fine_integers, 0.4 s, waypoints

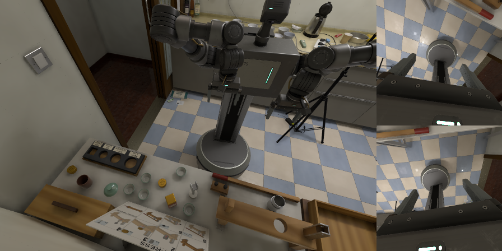R 353 -158 385, 0 0 -100, 0 -100 0, 110. L 366 127 334, 0 0 -100, 0 -100 0, 110. Base. Camera 957 -222 924, -62 -9 -78, -16 99 1
35331,-15781,38476,-31398,-1,-16,11000,36597,12655,33395,31409,23,4,11000,0,0,0

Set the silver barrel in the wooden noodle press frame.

35331,-15781,38476,-31398,-1,-16,11000,36597,12655,33395,31409,23,4,11000,1032,-5,-100
